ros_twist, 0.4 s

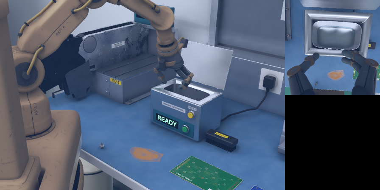R 290 -376 1036, 28 -23 -93, -63 -78 0, 49, tips 0 -38 116, 10 26 109, -10 26 109. Camera -677 -239 1436, 91 -4 -41, -4 -100 0

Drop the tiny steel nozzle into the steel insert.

twist: {linear: {x: -0.059, y: 0.134, z: -0.004}, angular: {x: 0.01, y: -0.04, z: 0.69}}
gripper: {position: 0.029}
thumb: {thumb_x: 0.000, thumb_y: 0.025, thumb_z: -0.006}
index: {index_x: 0.000, index_y: -0.008, index_z: 0.001}
middle: {middle_x: 0.000, middle_y: -0.012, middle_z: 0.001}
